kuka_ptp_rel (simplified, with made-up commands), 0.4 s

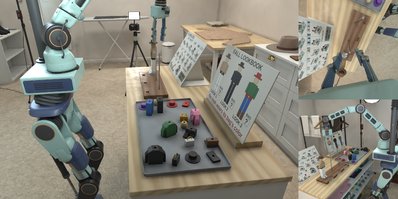R joints -26 37 8 72 1 71 88, 523 318 299, -5 8 -100, -83 -55 0, 53. Torso joints 419. Base. Camera 319 -1039 586, 9 89 -45, 99 -11 -2

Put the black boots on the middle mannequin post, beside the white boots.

PTP_REL {A1 8.24, A2 -7.50, A3 0.43, A4 12.61, A5 -5.55, A6 -5.71, A7 -23.63}
